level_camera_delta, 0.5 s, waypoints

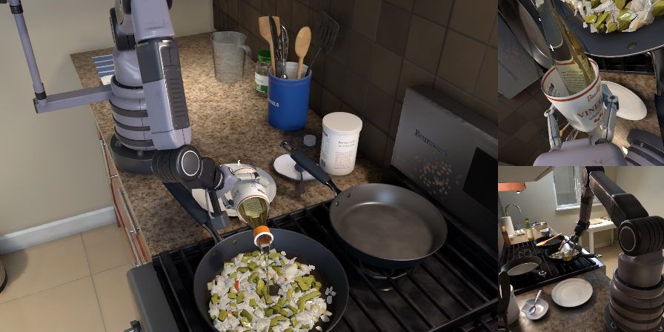R 1 568 710, 58 67 46, -69 71 -16, 59. Camera 714, 0 58 82, 100 0 0

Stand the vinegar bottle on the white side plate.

R499499499485500497490
